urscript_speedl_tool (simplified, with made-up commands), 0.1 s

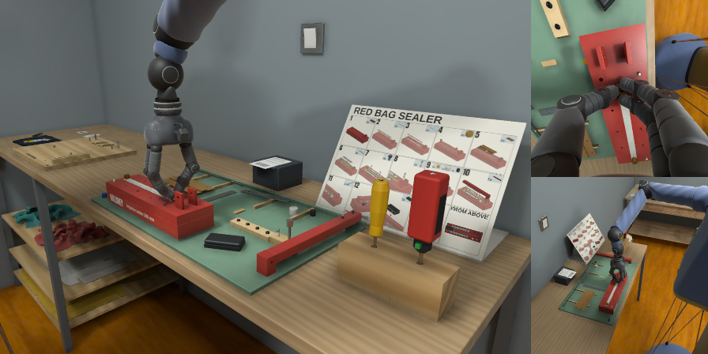R -219 310 887, -1 100 0, -85 -1 -53, 0, tips 0 -13 176, 15 10 177, -15 9 177. Camera 406, 0 30 95, 100 0 0

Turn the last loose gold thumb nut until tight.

speedl(in_tool([0.009, 0.003, -0.001, 0.02, -0.02, 1.89]), a=5)
rq_move(255)
set_thumb([0.000, 0.000, 0.000])
set_index([0.000, 0.000, 0.000])
set_middle([0.000, 0.000, 0.000])
